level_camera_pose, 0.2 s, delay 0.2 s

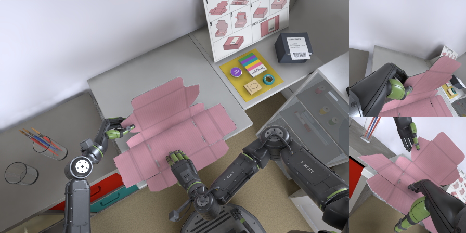R -13 906 153, -15 95 27, -48 -31 82, 96, tips 15 -12 123, 21 105 125, 4 108 125, -13 107 122, -28 104 102. L -171 771 287, 86 39 34, 41 -13 -90, 0, tips 15 -41 124, 20 -54 124, 5 -53 125, -13 -51 122, -28 -53 109. Base. Camera 903, -2 92 38, 100 2 0
R497727288485595527452469582096t500500500i500500500m500500500r500500500l500500500 L457693322586539534541487410000t500500500i500500500m500500500r500500500l500500500 B500500500

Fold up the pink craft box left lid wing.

R497729288486596524451472583089i500501500m501489502 L462692313581551529528511404000t503478491i500510496m500509494r500504498
